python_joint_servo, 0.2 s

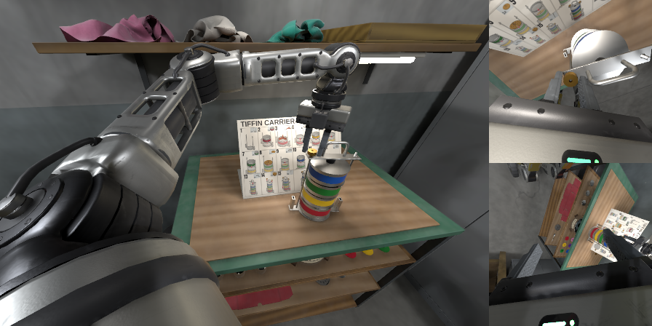R joints 144 89 -87 124 -35 103 -127, 222 -260 1267, 11 52 -85, -13 85 50, 110. L joints 112 42 -102 84 -74 94 56, 499 234 1119, 0 0 -100, 27 -96 0, 29. Torso joints 462. Base. Head 49 35. Camera 98 66 1352, 54 61 -58, 75 -66 0
right.servo_j([2.505, 1.546, -1.512, 2.168, -0.608, 1.800, -2.209])
right.gripper.move(0.110)
left.servo_j([1.956, 0.730, -1.786, 1.458, -1.292, 1.649, 0.981])
left.gripper.move(0.029)
torso.move(0.462)
base.move(0.000, 0.000, 0.000)
head.move(0.848, 0.619)

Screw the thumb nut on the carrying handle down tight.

left.servo_j([1.957, 0.729, -1.788, 1.457, -1.291, 1.648, 1.016])
head.move(0.847, 0.619)
